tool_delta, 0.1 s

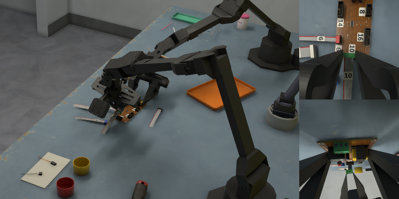R 23 839 1330, -36 64 -68, 88 -1 -47, 46. L -33 813 1231, 10 91 39, 88 10 -46, 16. Camera 857, 4 53 85, 100 -8 0

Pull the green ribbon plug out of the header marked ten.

R500500500500500500490 L502502498500500500490
